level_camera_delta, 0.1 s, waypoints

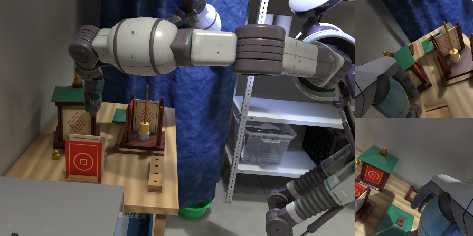R -41 279 1514, 0 100 0, -100 0 -2, 55, tips 21 20 153, 30 96 155, 6 96 155. L -232 394 1053, -1 100 0, 25 1 -97, 17, tips 21 -39 153, 30 -77 155, 6 -77 154. Base. Camera 1410, 4 35 93, 100 -10 0

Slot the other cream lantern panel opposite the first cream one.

R499500500500500500501t500500500 L481525450499523499499t500500500i500500500m500500500 B500500500
